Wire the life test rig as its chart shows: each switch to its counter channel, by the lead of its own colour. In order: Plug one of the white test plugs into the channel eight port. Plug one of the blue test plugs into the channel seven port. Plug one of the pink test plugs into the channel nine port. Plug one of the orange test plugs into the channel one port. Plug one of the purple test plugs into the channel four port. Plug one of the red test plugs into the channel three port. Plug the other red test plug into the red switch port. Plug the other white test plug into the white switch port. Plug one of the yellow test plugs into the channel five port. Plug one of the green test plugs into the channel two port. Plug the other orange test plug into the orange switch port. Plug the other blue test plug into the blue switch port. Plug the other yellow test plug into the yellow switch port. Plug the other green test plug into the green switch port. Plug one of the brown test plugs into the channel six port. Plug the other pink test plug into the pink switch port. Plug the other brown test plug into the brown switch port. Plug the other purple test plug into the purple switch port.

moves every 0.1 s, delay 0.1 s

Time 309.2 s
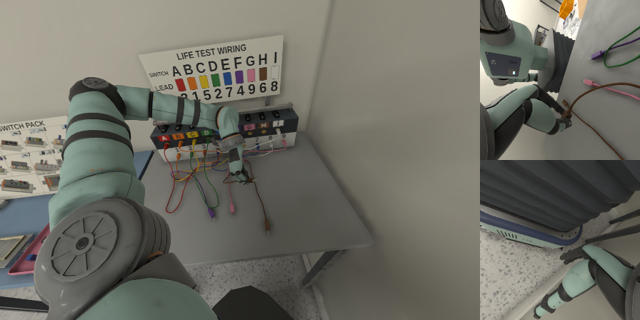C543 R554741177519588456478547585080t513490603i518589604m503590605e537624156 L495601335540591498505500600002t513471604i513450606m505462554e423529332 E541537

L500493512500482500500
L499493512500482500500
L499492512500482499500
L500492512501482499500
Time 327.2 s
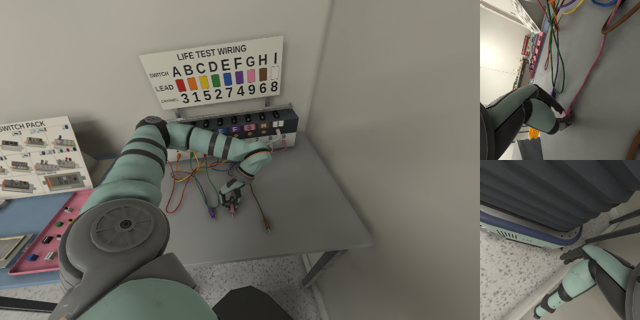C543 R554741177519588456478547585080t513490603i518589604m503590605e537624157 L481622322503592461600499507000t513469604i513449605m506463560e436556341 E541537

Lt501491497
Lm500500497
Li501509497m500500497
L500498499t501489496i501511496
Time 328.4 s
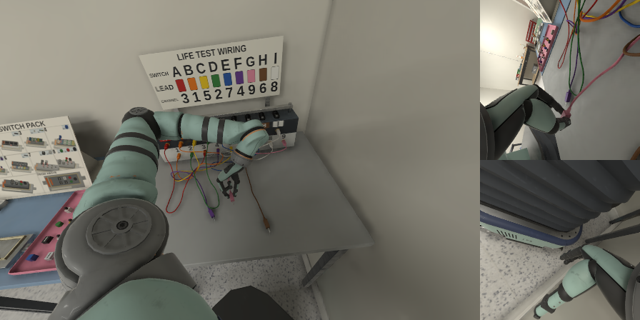C543 R554741177519588456478547585080t513490603i518589604m503590605e537624157 L482607326511592463597499526000t513469604i513450605m506462553e432549340 E541537

L503487510499482500500
L502489510499482500500
L503491510500482500500
L503493510500482500500
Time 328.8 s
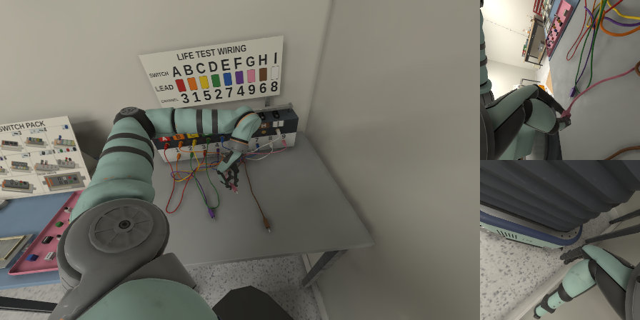C543 R554741177519588456478547585080t513490603i518589604m503590605e537624157 L484602330521592466586499551000t513469604i513450605m506462552e429548338 E541537

L503494510500483500500
L503494510500483500500
L503495509500482500500
L503496509500482500500
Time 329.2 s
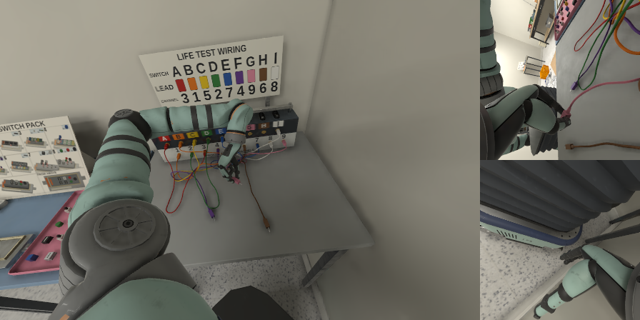C543 R554741177519588456478547585080t513490603i518589604m503590605e537624157 L486600336529592472569500572000t513469604i513450605m506462552e426548337 E541537

L503496510500482500500
L503496510500482500500
L503497509500483500500
L504497509501483499500
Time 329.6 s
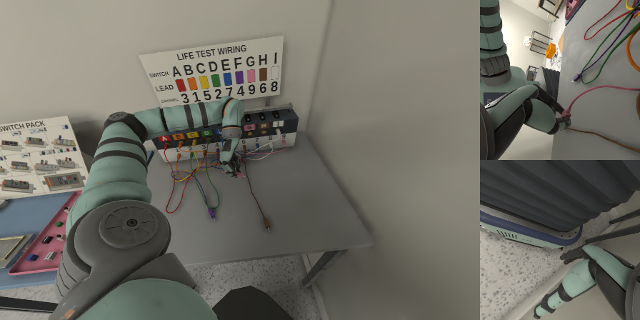C543 R554741177519588456478547585080t513490603i518589604m503590605e537624157 L487599341535592481547500588000t513469604i513450605m506462552e423549336 E541537

L504497509501482499500
L503497509500482500500
L503497509500482500500
L504497509500482500500
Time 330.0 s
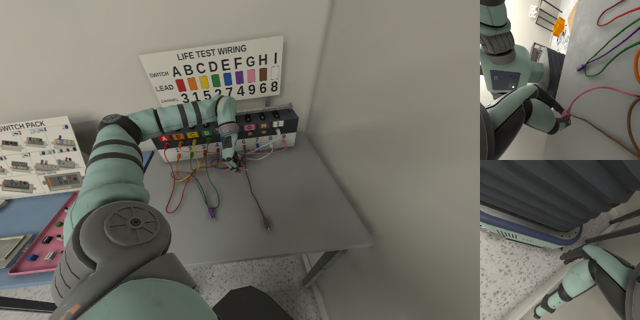C543 R554741177519588456478547585080t513490603i518589604m503590605e537624157 L489599346539592491522500598000t513469604i513450605m506462552e420549334 E541537

L504497509500482499500
L503497510500482499500
L503497510501483500500
L504497509501483500500
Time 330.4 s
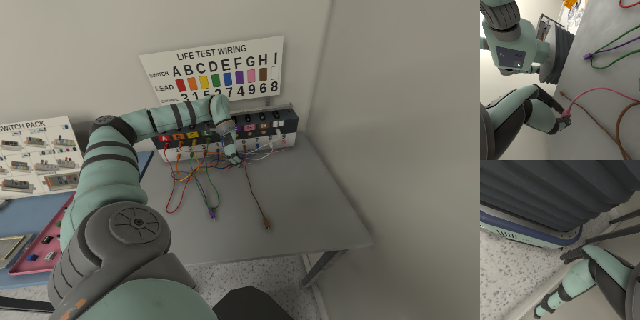C543 R554741177519588456478547585080t513490603i518589604m503590605e537624157 L491598351540592502494500600000t513469604i513450605m506462552e417549333 E541537

L504497509500482500500
L504496509500482499500
L504497509500482499500
L505497509501482500500
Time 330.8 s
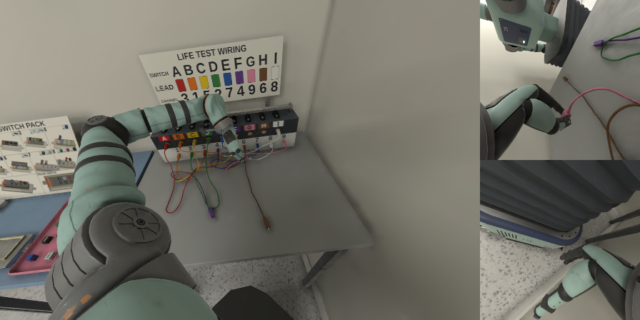C543 R554741177519588456478547585080t513490603i518589604m503590605e537624157 L493597356538592513468500595000t513469604i513450605m506462552e414548331 E541537

L505496509501483500500
L504497509500483499500
L504497509500482499500
L504496509501482500500
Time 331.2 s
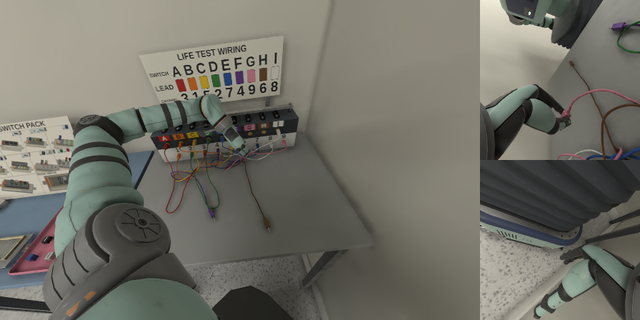C543 R554741177519588456478547585080t513490603i518589604m503590605e537624157 L495597361534591522444501583000t513469604i513450605m506462552e412546329 E541537

L504497509501482500500
L505497509500482500500
L505496509500483500500
L505496510501483499500
